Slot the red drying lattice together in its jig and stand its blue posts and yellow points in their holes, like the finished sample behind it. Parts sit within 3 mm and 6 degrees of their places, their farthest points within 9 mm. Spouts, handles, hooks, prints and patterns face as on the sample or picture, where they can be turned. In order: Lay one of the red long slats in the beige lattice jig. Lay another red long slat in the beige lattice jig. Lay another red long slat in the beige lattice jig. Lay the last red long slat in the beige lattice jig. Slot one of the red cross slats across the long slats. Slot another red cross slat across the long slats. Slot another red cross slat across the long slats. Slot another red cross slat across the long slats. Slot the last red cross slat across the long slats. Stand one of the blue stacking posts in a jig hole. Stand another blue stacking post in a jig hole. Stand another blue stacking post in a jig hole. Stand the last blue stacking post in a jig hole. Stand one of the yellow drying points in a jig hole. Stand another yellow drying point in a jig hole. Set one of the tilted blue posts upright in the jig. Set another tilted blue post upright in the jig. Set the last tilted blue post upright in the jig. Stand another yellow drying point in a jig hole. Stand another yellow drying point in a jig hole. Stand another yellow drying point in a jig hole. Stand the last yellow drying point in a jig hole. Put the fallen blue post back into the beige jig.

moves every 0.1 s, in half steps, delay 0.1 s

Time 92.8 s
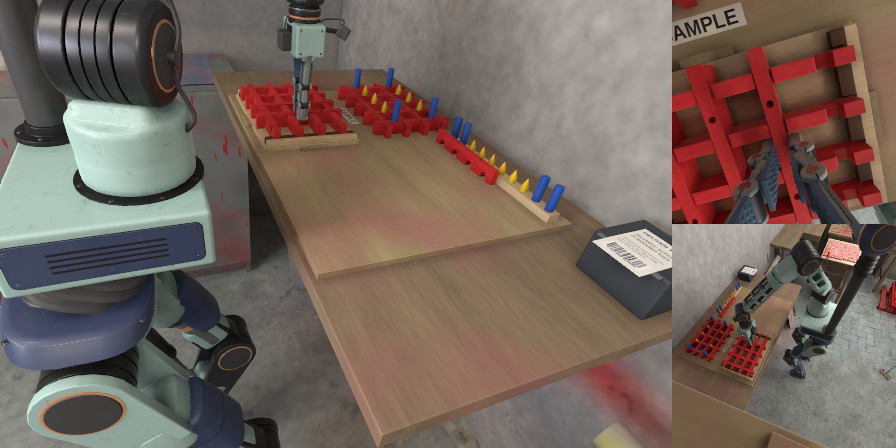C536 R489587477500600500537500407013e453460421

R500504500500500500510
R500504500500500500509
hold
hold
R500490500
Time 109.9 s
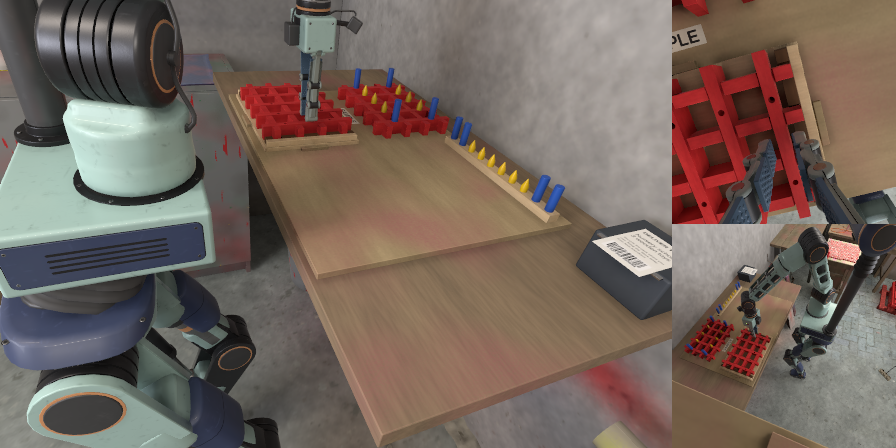C536 R494580464501600500537500407022e454453410

hold
hold
hold
R512500501500494500500
R524500505500486500500
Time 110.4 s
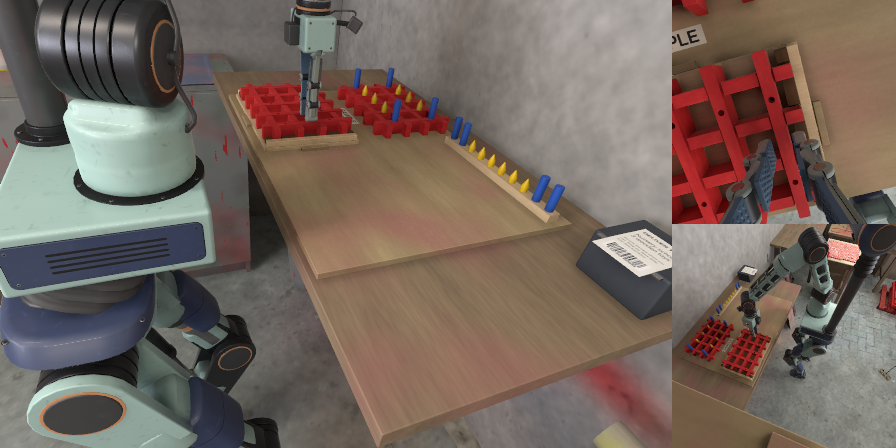C536 R494580464501600500538499407022e454453410

R539498505500480500500
R551496506499474503504
R562494508501468502500
R568496510500464500500
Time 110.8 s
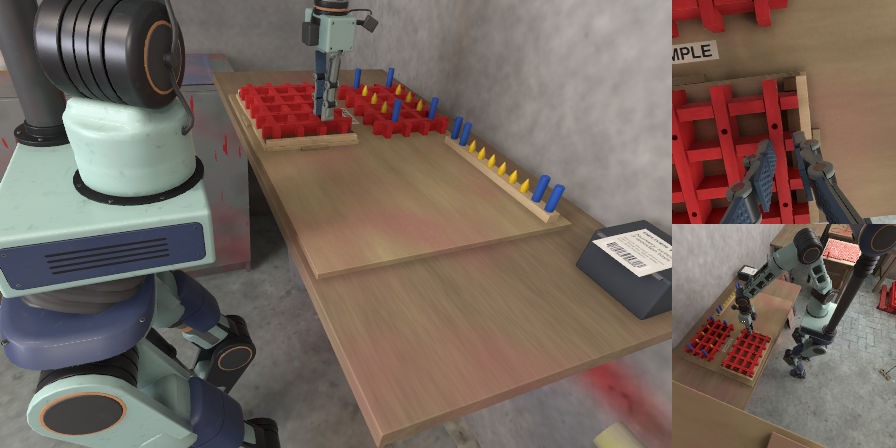C536 R504580466500600500553500415024e459455412

R567496508500462500500
R567496508500462500500
R571494508500462500500
R569494509500462500500
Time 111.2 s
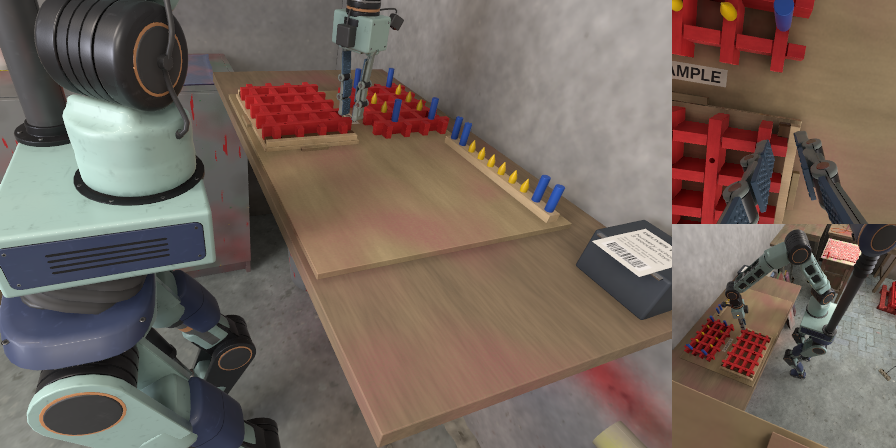C536 R518579467500600500575500434026e468458414

R567496508500464500500
R569496509502464499500
R569496509502464499500e538524512
R569494507500462500500
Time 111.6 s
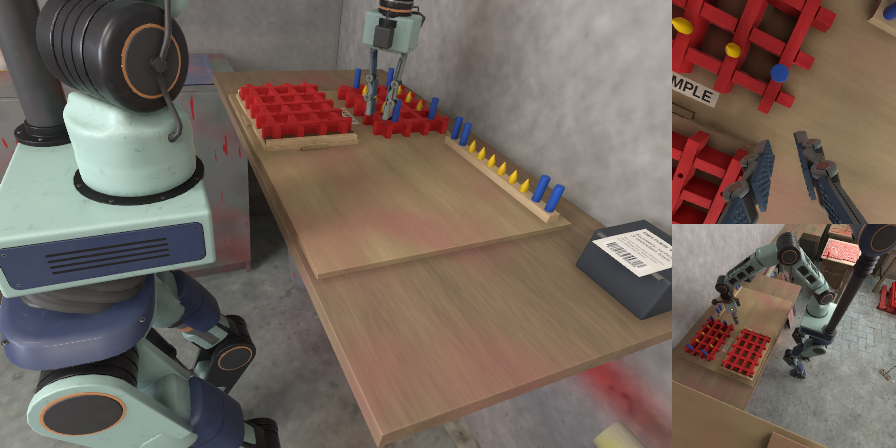C536 R533578470500600500590500457026e478463416

R567494508500464500500
R569496509499464498500
R569496509499464498500
R568496510500464500500
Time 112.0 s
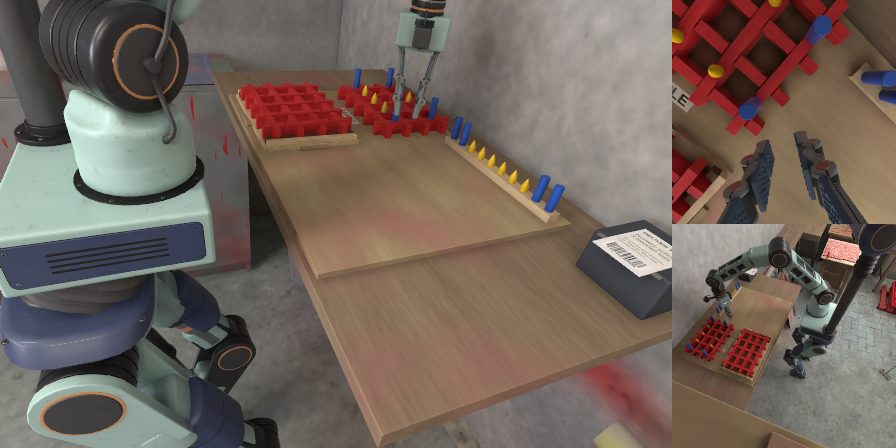C536 R549576471500600500599500484026e487470418

R567496508502464499500
R569496507502462499500
R568494510500462500500
R568496510500464500500
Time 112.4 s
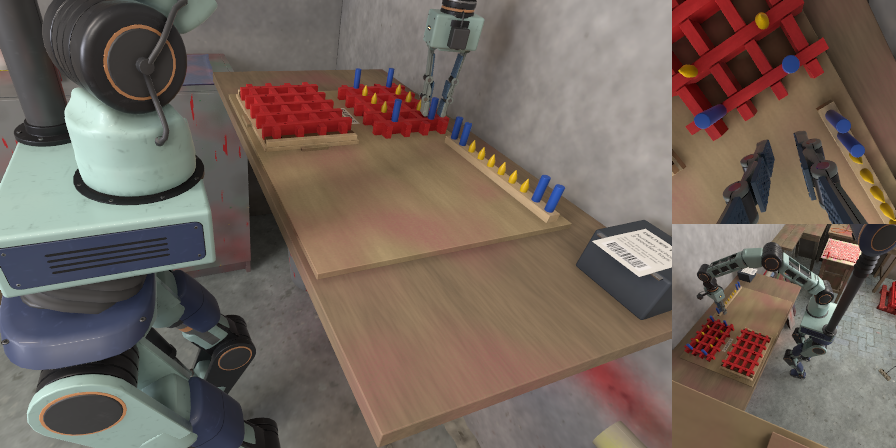C536 R563575473500600500599500512026e498479419

R560498508500468500500
R551496506500474500500
R537496505502482499500
R523500503502488499500
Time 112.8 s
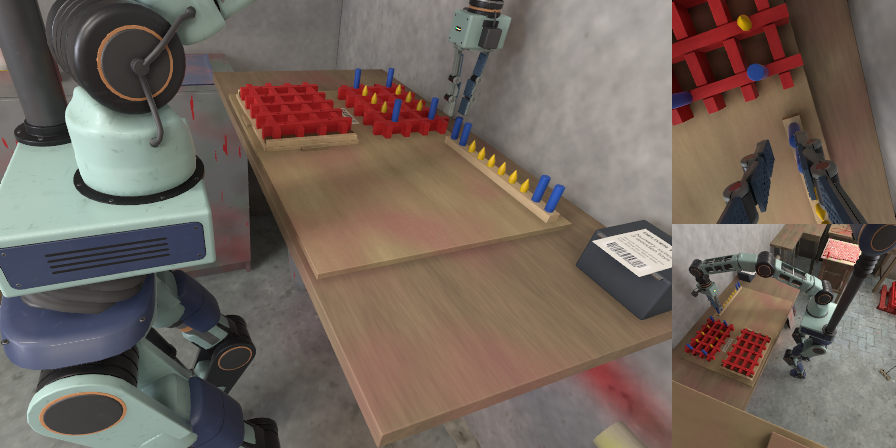C536 R576574475499600500594501534026e508492420

R510502502
R503506501499498498500
hold
hold
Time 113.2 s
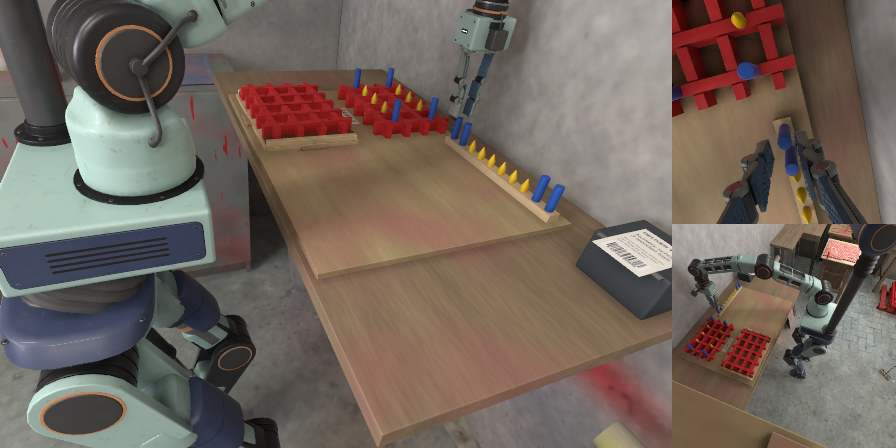C536 R578575475500600500593500538026e510496420

hold
R501512502
R502524504
R502532504
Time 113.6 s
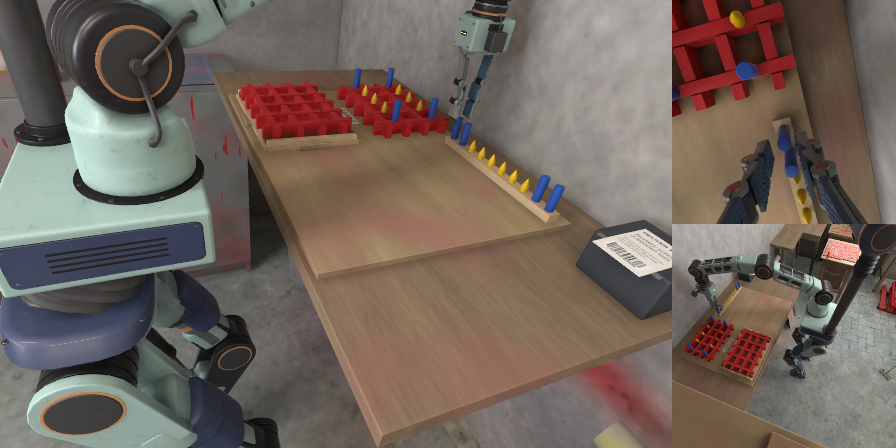C536 R578577475500600500593500537026e510496420

R501532502
R500526500
R500516500
R500506500
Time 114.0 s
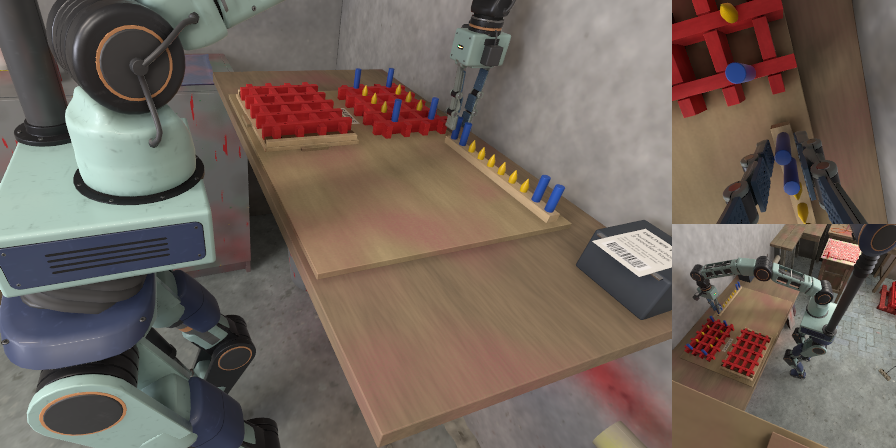C536 R578583476500600500593500537026e511499421

hold
R500500500500500500474
hold
hold
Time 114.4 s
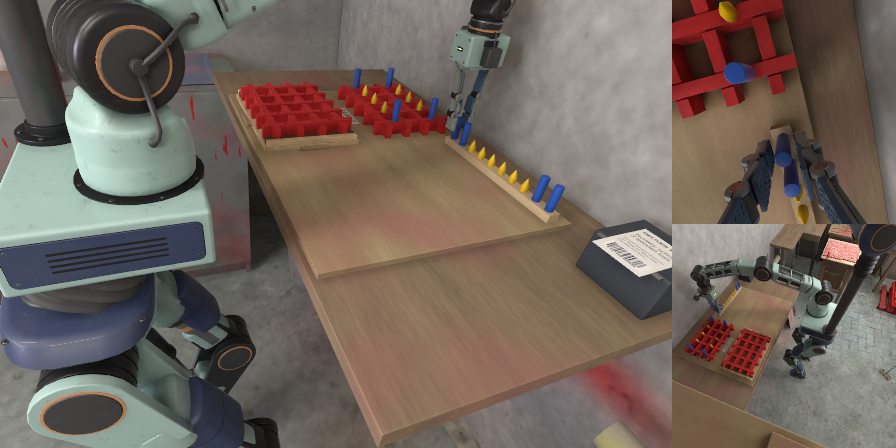C536 R578583476500600500593500537020e511499421

hold
R500498500
R500486500
R500472500
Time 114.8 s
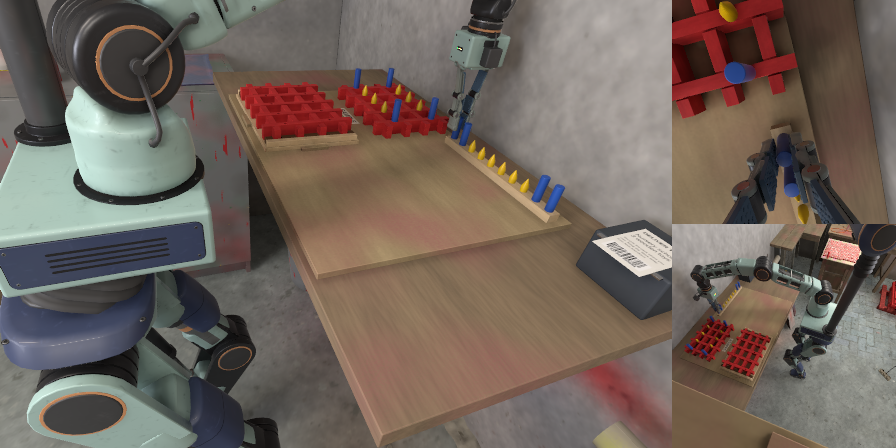C536 R578583476500600500593500537015e511499421

R500452500
R498436501
R485424505
R467424510
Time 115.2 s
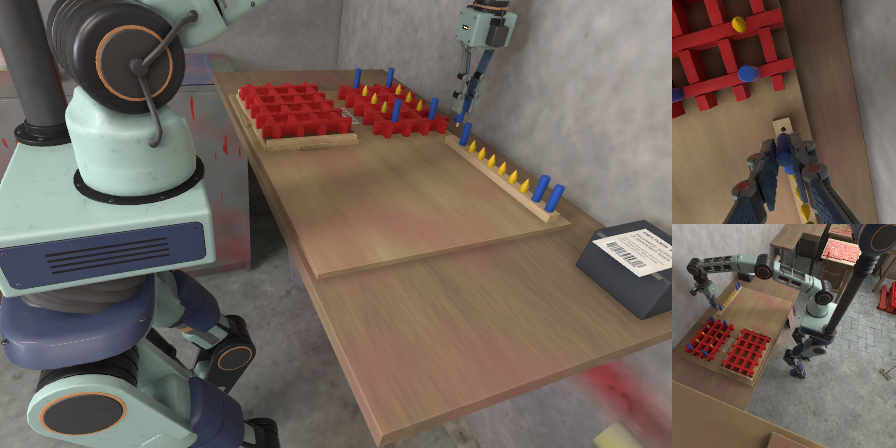C536 R578571476500600500593500537015e510496420

R440446518
R417472525
R406492530
R406500530
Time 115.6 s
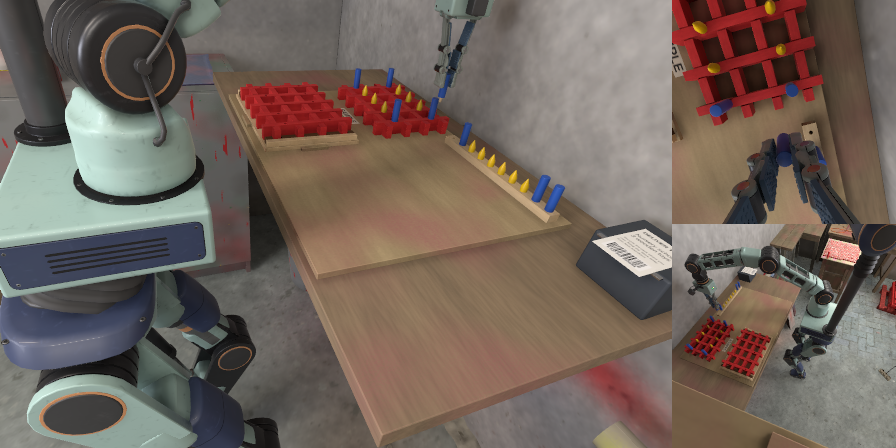C536 R563561480500600500593500537015e502484420

R405504528e441456506
R404502529
R403502532
R404504531
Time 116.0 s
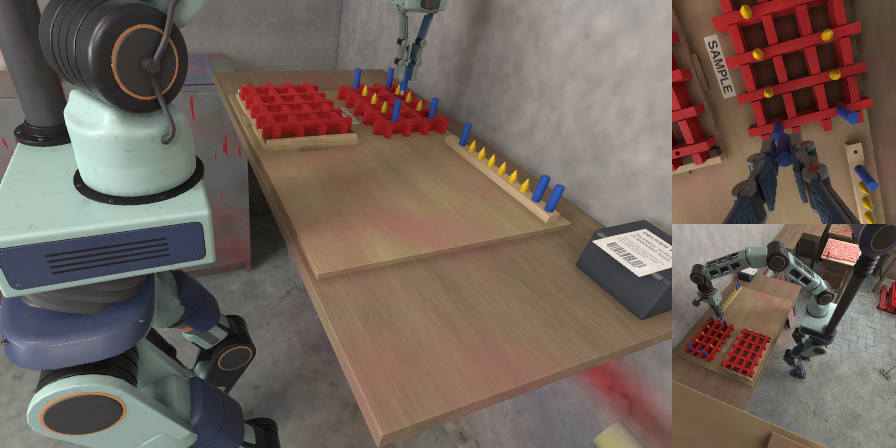C536 R542562487500600500593500537015e489473421

R406504530
R406504530
R404504531
R406502530
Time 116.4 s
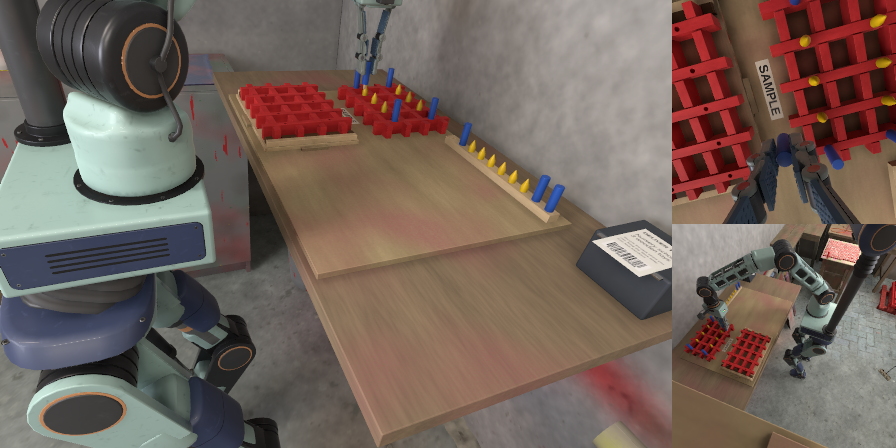C536 R521563493500600499593500537015e479468422

R404502529503500501500
R404504531
R402504530
R404504531
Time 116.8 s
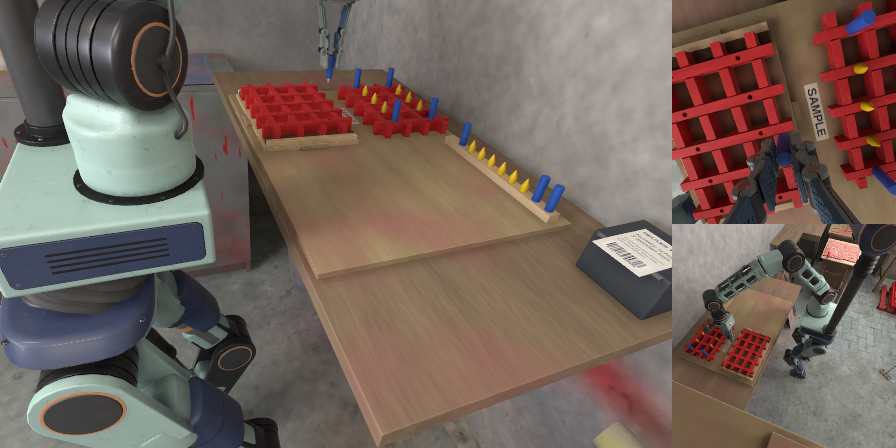C536 R500564500500600501593500537015e470465422

R406502530
R406504530e457504517
R406506530
R406508530
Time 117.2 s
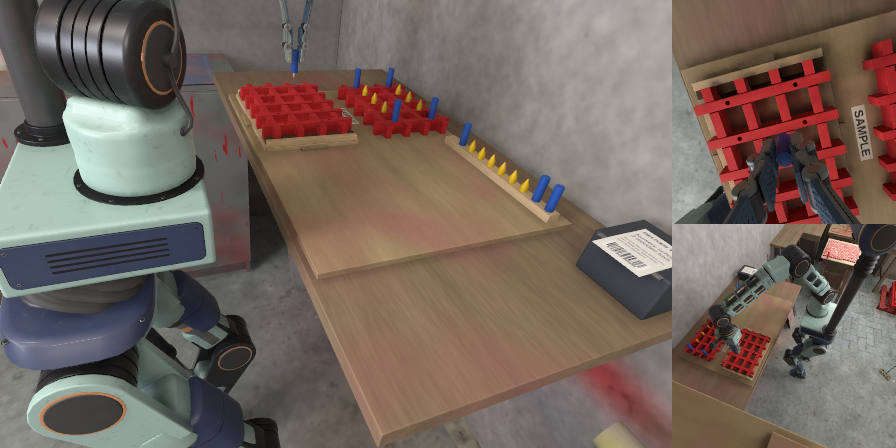C536 R480564506500600500593500537015e461465425

R417512525
R434520520
R458522514
R479522507
